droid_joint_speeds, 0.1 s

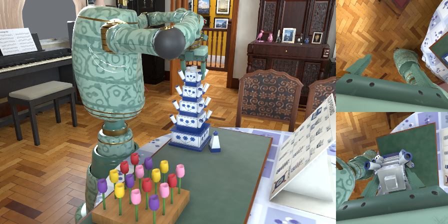R joints 99 59 -80 135 128 -103 -134, 362 -184 313, 9 18 -98, 89 -45 0, 70. L joints 127 79 -109 130 -118 116 -167, 347 340 317, 0 0 -100, 1 -100 0, 110. Torso joints 335. Base. Camera 219 -1314 568, 3 94 -34, 100 -3 1

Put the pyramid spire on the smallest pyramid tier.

[0.30, 0.02, 0.13, -0.11, 0.51, -0.14, 0.00, 0.37, 0.00, 0.00, 0.00, 0.00, 0.00, 0.00, 0.00, 0.00, 0.000, 0.000, 0.000, 0.00]
